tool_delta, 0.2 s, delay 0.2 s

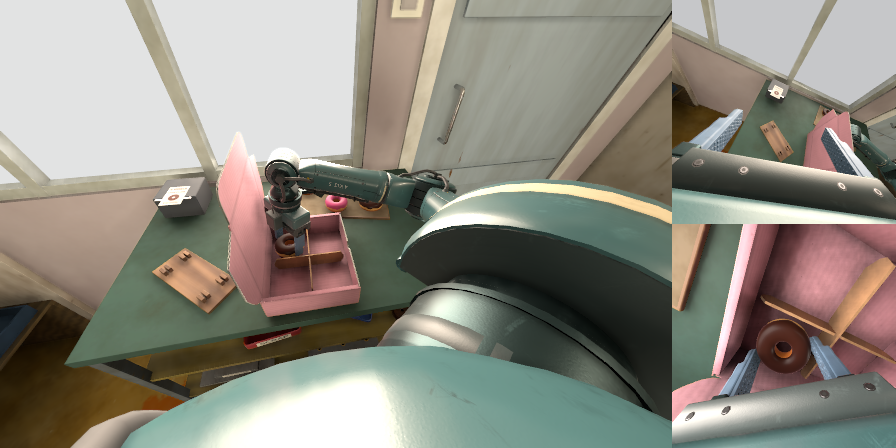R -121 430 382, -9 100 -3, 73 5 -68, 70. L -393 27 129, -16 55 82, 95 -16 28, 110. Base. Head -44 44. Camera 477, 0 69 72, 100 0 0

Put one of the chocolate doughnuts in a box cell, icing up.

R501502523500500500509 L500500500 B500500500
